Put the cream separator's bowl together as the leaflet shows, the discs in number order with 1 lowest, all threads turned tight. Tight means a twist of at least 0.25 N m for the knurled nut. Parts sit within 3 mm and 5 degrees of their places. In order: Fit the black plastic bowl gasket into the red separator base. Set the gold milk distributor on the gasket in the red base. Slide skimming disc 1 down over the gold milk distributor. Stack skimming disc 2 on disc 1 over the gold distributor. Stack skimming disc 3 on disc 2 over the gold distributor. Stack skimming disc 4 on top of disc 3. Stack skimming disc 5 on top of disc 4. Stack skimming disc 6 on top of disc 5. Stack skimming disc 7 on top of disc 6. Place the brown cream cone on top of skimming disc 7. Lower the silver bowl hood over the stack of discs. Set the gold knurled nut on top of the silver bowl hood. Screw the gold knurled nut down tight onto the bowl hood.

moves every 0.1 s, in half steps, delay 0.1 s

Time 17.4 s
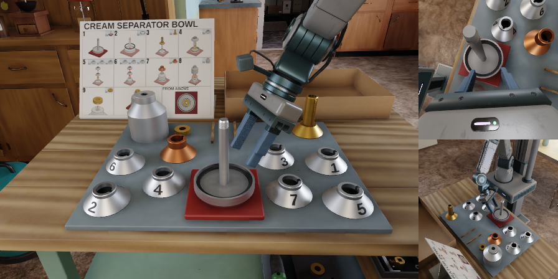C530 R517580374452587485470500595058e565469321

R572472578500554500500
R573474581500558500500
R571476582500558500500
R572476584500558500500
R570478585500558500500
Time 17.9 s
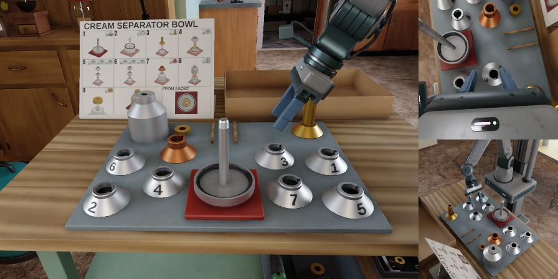C530 R537572395451587509518500598052e571467320

R570482586500556500500
R570484585499552498500e492510521
R567486583501546497500
R559490577502538499500
R548498562502524499500
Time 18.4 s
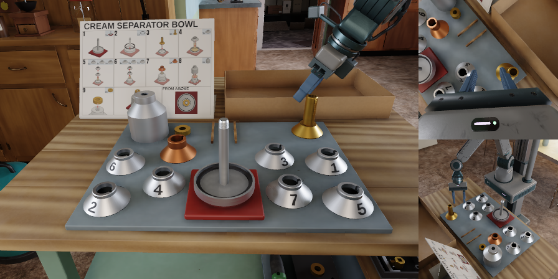C530 R553567415460587529559501581052e571469325

R536502545500512500500
R519504525
R510506511
R503504503502500499500
R501502502
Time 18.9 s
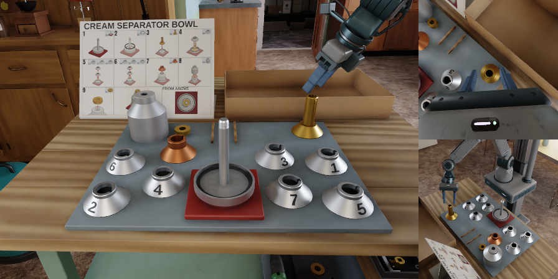C530 R563568428465587535571501571052e571473331

hold
hold
hold
R499516498
R499534498
R500540500
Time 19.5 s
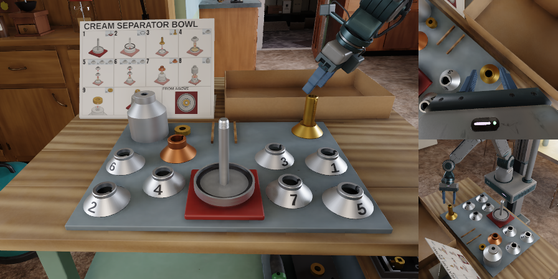C530 R563569428465587536571500570052e571473332

R501534502
R500524500
R500514500
R499506498
hold
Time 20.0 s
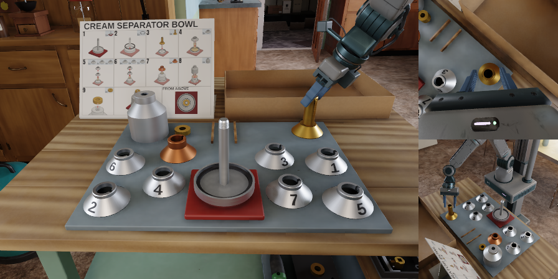C530 R563577428465587536571500570052e572475335

R500500500
R501500502500500500467
hold
hold
hold
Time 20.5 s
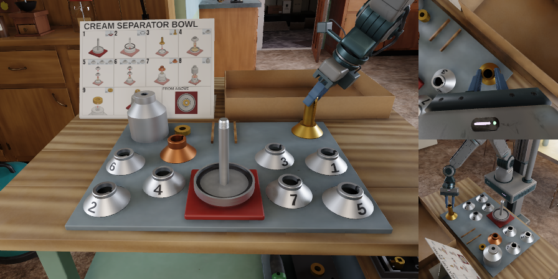C530 R563577428465587536571500570028e572476336

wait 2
R496476493
R486452483500498500500
R467430464500488500500
R451424447500478500500
R439424436500466500500
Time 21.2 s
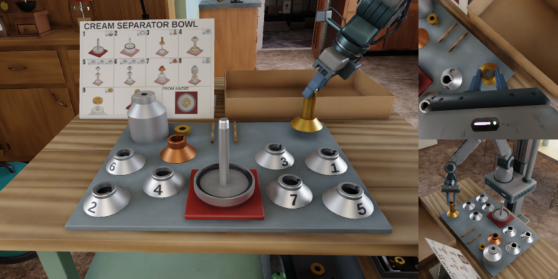C530 R560569424464587534569500573028e571472329

R435430429500458500500
R431436426500450500500
R428440422501446502500
R428442421501444502500
R428446421500442500500
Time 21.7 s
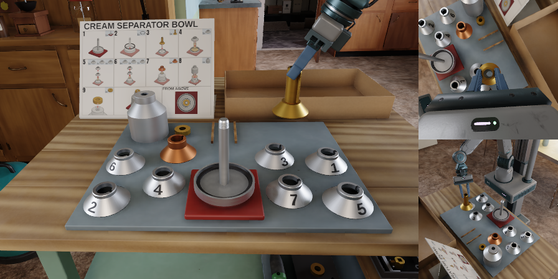C530 R543551406454587518536500593028e572465314

R428448421500442500500
R425450419498442501500
R425454419499446503500
R425458419501450502500
R426464417501454502500
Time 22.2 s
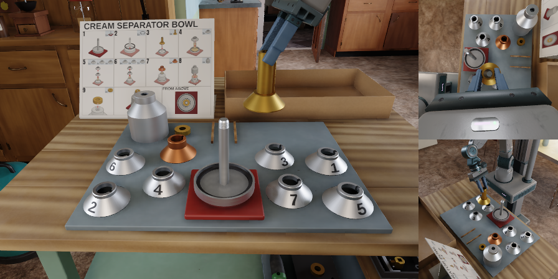C530 R523538385451587493486500599028e572462306

R430470420500460500500
R442484437498474501500
R458500455498488501500
R479510475500496500500
R490510489
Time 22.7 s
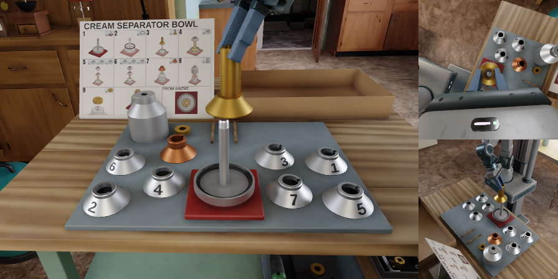C530 R507533367455587479458500591028e571461301

R497506499
hold
hold
R502498499
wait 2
R500512500
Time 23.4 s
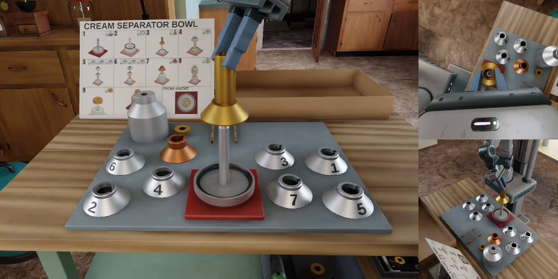C530 R506534365455587479457500590028e570461301

R499528498
R499538498
R502546499
R502566499
R500586500
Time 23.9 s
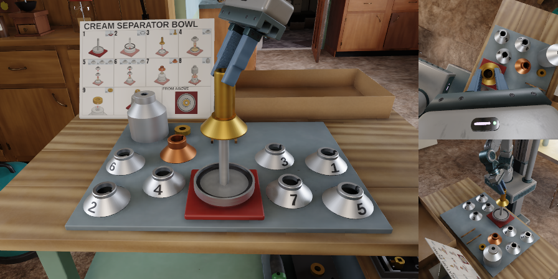C530 R506542365455587479458500591028e569462303

R500594500498500501500
R500590500
R502574499
R502554499
R502532499
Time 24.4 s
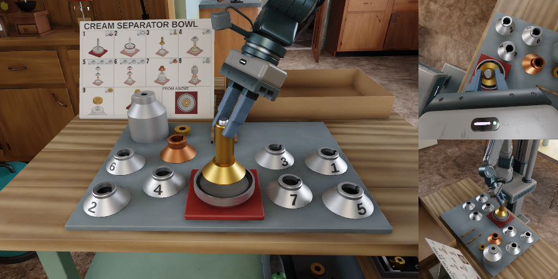C530 R505565365455586479457500591028e565465312

R502518499
hold
R500502500500500500524
hold
hold
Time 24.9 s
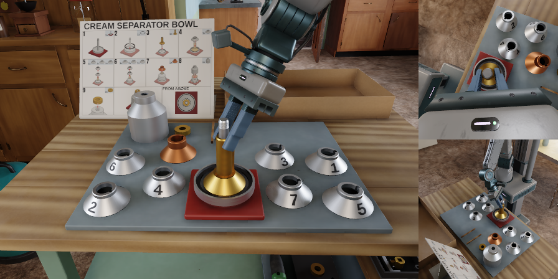C530 R506570365455586479458500591030e564466314

hold
R502500499
hold
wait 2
R517494507
R537492517
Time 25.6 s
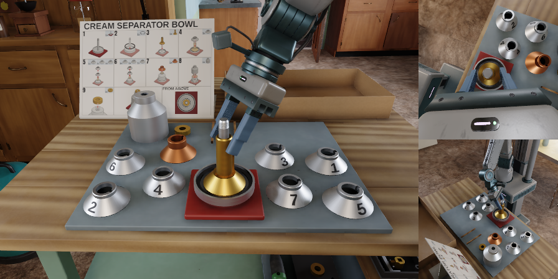C530 R506570365455586479458500591052e564466314

R564498528e510500505
R583508536
R593516539
R595520540500500500510
R593522539
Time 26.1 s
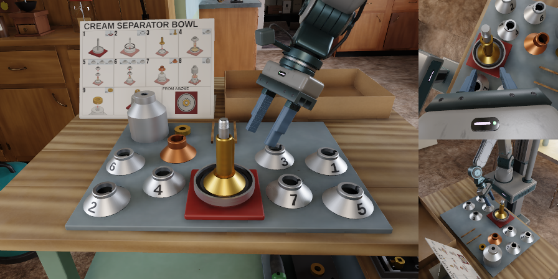C530 R525571374454586479458500591054e567466317

R590524538
R593528539
R591530540
R588530537
R580532533
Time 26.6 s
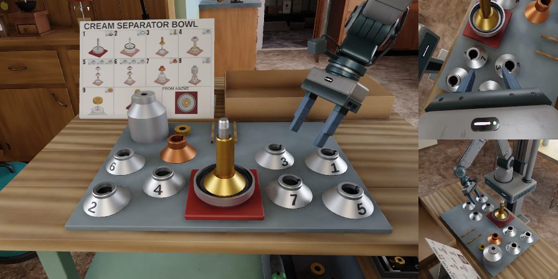C530 R550578384454586479458500591062e572470327

R561528526
R542524518
R522516510
R510512505
R503506503
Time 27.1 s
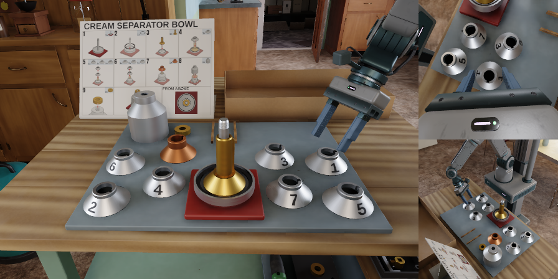C530 R562585389455586479458500591062e577475336

hold
hold
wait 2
R502516499
R502530499
R500530500
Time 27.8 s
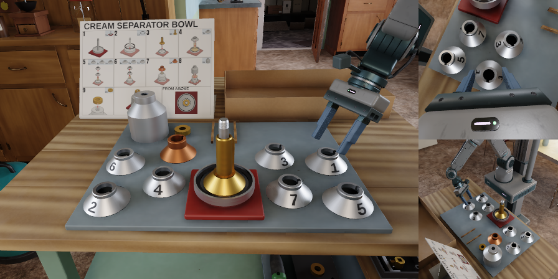C530 R562587389455587479458500591062e577476337

R500518500
R499508498
R500504500
hold
R500500500500502500471
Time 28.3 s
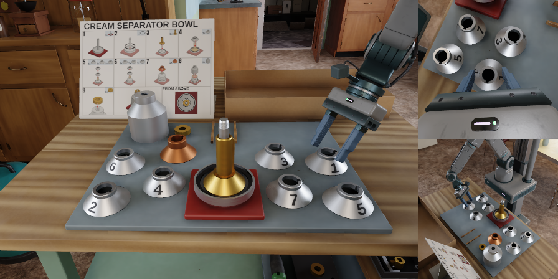C530 R562591389455587479458500591062e577478340

hold
R502500499500500500500
hold
hold
hold
R497478499
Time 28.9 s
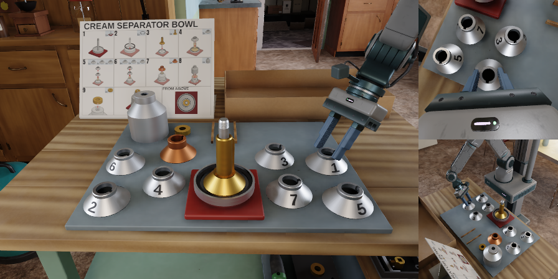C530 R562591389455587479458500591043e577478340

R493454498
R480428490500502500500
R465416484500504500500
R451414478500506500500
R441418475500508500500
